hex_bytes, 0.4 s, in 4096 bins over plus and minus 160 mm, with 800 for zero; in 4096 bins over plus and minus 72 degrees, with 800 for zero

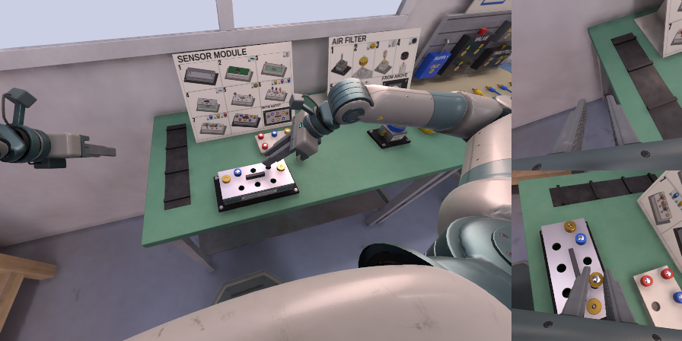R 38 426 365, -59 80 11, 18 0 98, 22. L -435 391 356, -3 79 61, 100 -1 5, 34. Camera 1372, 0 80 60, 100 0 0

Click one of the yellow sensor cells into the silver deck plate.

7E0802824800800800FF1800800800800800800BC7
